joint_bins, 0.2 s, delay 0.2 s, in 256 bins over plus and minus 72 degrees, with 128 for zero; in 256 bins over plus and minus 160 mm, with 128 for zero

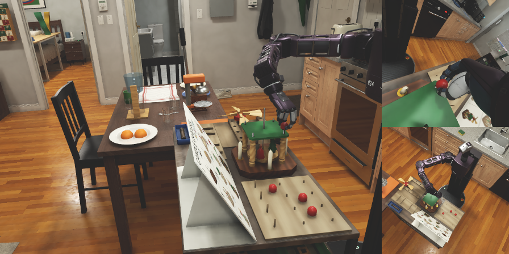R joints 89 36 -97 102 117 -64 -63, 413 -30 180, 3 -4 -100, -50 86 -5, 18, tips 13 23 104, 20 54 105, 5 55 105, -8 35 47, -18 35 43. Torso joints 756. Base. Camera 792 913 617, -5 -91 -40, -100 8 -5

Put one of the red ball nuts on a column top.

128 128 128 128 128 128 128 11 128 128 128 128 128 128 128 127 127 128 129 127 128 128 128 128 128 128 128
